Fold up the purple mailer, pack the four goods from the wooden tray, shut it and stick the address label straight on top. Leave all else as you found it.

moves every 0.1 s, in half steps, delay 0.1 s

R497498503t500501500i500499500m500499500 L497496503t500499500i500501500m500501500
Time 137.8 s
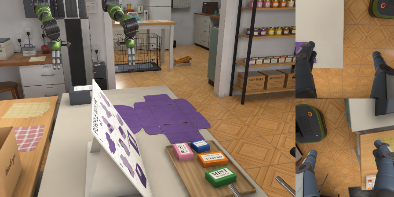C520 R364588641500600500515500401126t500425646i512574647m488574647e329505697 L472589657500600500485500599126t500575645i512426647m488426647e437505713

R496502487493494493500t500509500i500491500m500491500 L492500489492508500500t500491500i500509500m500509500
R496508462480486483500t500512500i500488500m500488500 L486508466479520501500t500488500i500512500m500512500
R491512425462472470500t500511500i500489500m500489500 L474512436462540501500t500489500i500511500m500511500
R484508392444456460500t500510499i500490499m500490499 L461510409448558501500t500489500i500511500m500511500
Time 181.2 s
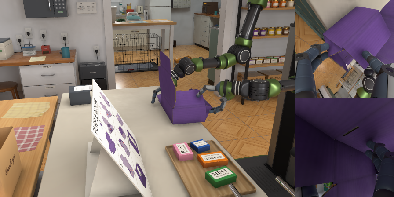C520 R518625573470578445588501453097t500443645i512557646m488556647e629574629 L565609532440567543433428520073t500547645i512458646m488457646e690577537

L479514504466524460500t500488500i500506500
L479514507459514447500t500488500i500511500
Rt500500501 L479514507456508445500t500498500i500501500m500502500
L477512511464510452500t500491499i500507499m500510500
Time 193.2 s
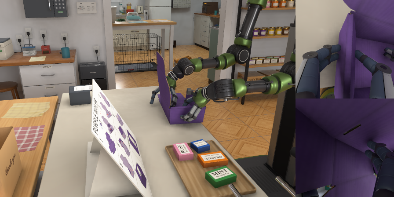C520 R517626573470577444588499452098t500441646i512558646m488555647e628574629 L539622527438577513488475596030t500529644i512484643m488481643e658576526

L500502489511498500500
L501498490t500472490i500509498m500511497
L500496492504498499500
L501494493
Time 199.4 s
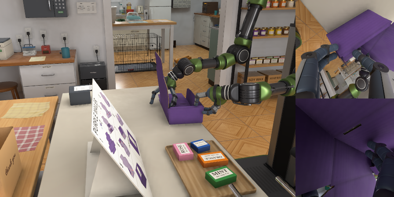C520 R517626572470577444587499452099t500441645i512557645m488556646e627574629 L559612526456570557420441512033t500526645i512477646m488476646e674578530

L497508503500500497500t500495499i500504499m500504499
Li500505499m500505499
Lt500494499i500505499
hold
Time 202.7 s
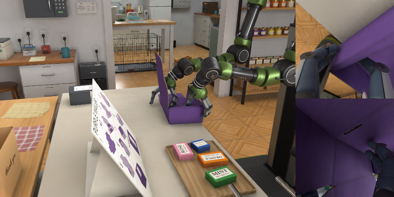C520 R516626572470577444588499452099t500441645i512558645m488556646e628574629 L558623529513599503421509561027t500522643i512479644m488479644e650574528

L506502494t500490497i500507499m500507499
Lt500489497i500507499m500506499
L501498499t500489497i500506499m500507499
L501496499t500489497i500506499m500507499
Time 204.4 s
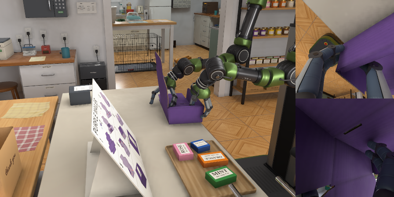C520 R516626572470577444587499452099t500441645i512558645m488556646e628574629 L560622528510599505418505557002t500510642i512491644m488492644e653575528

L499518501493500490500
L499518501t500482491i500519490m500516492
L500520500
L500518500500498497500
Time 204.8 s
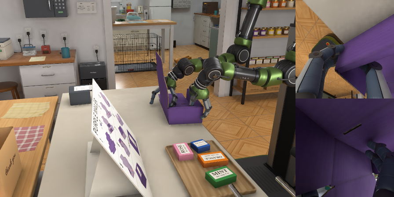C520 R517626572469577444587499451099t500441645i512557645m488556646e628574629 L559623528514599502418510557000t500509642i512491645m488493644e651574528

hold
Lt500482490i500517492m500514493
hold
hold
L503518500487498496500
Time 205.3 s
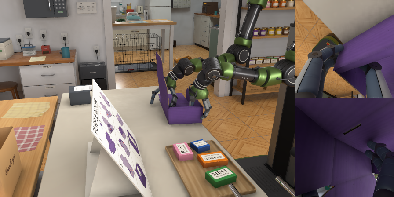C520 R517626572469577444587499451099t500441645i512557645m488556646e628574629 L559623528515599502418511557000t500507641i512490644m488493644e650574528

L503518503475498494500
L503520503463498494500
L503520503460498494500t500484492
L503518503460498494500
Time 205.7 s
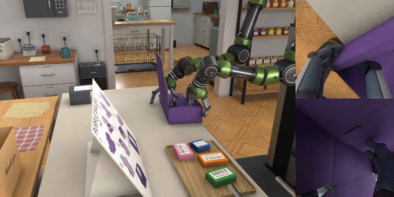C520 R517626572469577444587499451099t500441645i512558645m488556646e628574629 L559624529517597485418522553000t500506640i512489645m488493643e649574530

L504518501466498494500
L503518500476498496500
hold
L504516496
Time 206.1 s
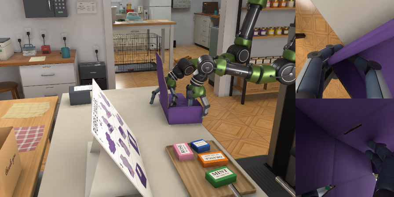C520 R516626572469577444587499451099t500441645i512558645m488556646e628574629 L559624529518594472419531550000t500505640i512487646m488493644e648573532

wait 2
L506520494t500486493i500522489
L506524494
L506528494i500521490
L506530494
L506534494
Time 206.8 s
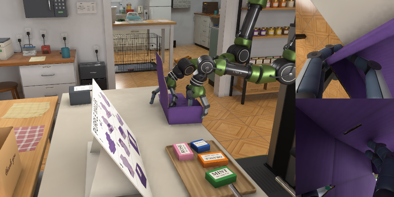C520 R517626572469577444587499451099t500441645i512558645m488556646e628574629 L559624529518594471419531550000t500505639i512487646m488492644e648573533

L506534494
L507534493
hold
hold
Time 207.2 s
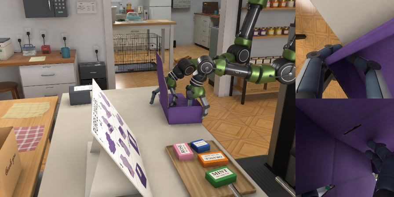C520 R517626572469577444587499451099t500441645i512557646m488556646e627574629 L558625529518594470419531550000t500503638i512485646m488491644e648573533

L509516492
L509502492503498497500
L507496490521500502500
L504490490540504506500
L504486490551504512500
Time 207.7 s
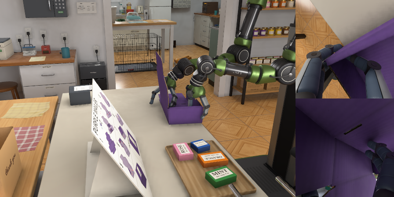C520 R516626572469577444587499451099t500441645i512558645m488556646e628574629 L559624529518595473419530551000t500504639i512486646m488492644e649574532

L503482492551506514500t500489495i500518493m500511495
L503484492534514520500t500492497i500512495m500506497
L503486492514524526500t500495497i500508497m500503498
L504490493497528531500t500497498i500503499m500501499
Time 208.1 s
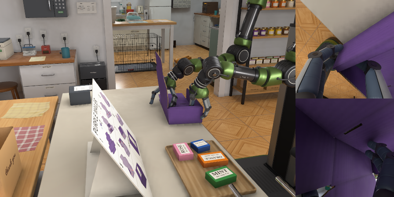C520 R516626572470577444587499451099t500441645i512558645m488556646e628574629 L559623528510599498420509560000t500506641i512489646m488495644e652575529

L503490492491534537500t500499499i500499500m500499500
L487494490491554548500t500499499i500498500m500497501
L469496488494576559500i500499500m500499501
L445500487500582574500t500499498i500498499m500498500
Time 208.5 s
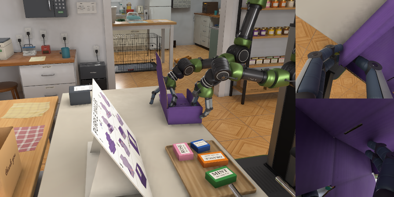C520 R516626572469577444587499451099t500441645i512558645m488556646e628574629 L558622527490599496434496575001t500509642i512488646m488494644e660576529

L428504487508576579500t500500499m500499500
L422506487511554571500i500501499
L424506491512534555500t500498498
L432506494508520540500t500506503i500502500m500496503
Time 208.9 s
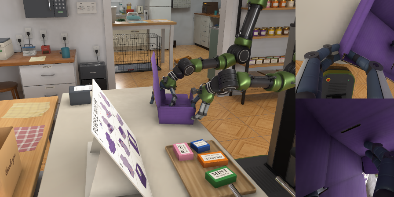C520 R517626573468575443587498450095t500441645i512549646m488556646e628574629 L549621525454588510475477594011t500512642i512481647m488487644e661576527

L445506498505518534500t500501501i500505498m500500502
L463506500t500495499i500510497m500504501
Lt500484493i500516494m500511499
Lt500476488i500523491m500518496
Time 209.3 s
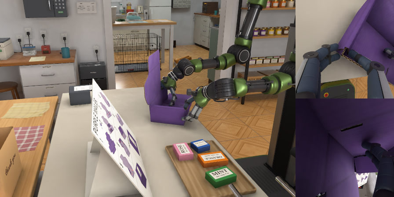C520 R516626573468574441586497449093t500441645i512545646m488556646e629574630 L540621523443580516484470594020t500517644i512478648m488483643e656575525

Rt500502500 L491506506t500475487i500525490m500520495
L494504506t500478488i500525489
L496502504501510513500t500480490i500526489
L496502504
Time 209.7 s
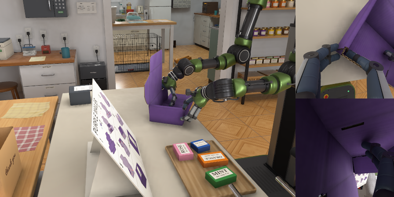C520 R517626573468575441587497450091t500442645i512545646m488556646e629574630 L539621523442580516484470594013t500511642i512479648m488483643e655575524

hold
hold
hold
hold
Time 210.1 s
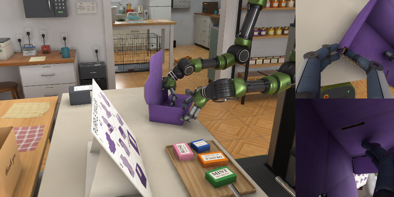C520 R517626573469575442587497451091t500442645i512545645m488556646e628574630 L539621523442580516484470594013t500511642i512479648m488483643e655575524

hold
hold
hold
L504500504501502507500
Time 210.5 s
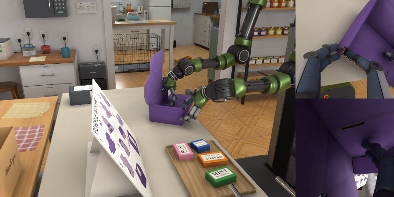C520 R517626573469575442587498451091t500442645i512545645m488556646e628574629 L539621523442580516484470594013t500511642i512479648m488483643e655575524

L511500506501496501500
L525500509501490501500
L538500516501486504500t500483491i500527488m500521493
L551502523501480504500
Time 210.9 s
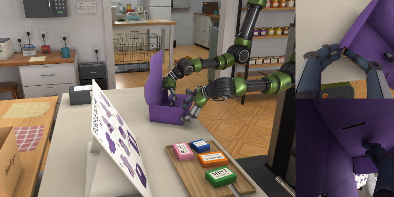C520 R516626573469575442587497451091t500443645i512546645m488556646e628574629 L540621523443581512479471594011t500509641i512479648m488483644e657575525

L556504529503478506500
L559504534503474506500
L559506537504474504500
Rt500504500i500501502m500495500 L559506540503474503500
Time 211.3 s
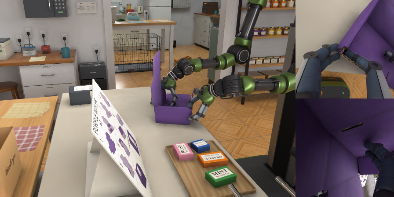C520 R517626573471577443588498452093t500443645i512551645m488556646e628574629 L548621525441581503466472590011t500509641i512479648m488483644e669577529

L558506539503474503500
Rt500503500 L554506537501476504500
L551508537501476504500t500485492m500522492
L544508536501480504500
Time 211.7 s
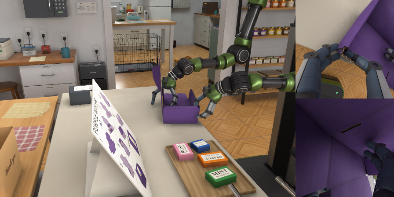C520 R517626573471578444588499453091t500446645i512556644m488551646e628574629 L556621529442581493451472583011t500509641i512479648m488483644e682578532

L537508531501484504500
L524508524
hold
L508508514501502504500
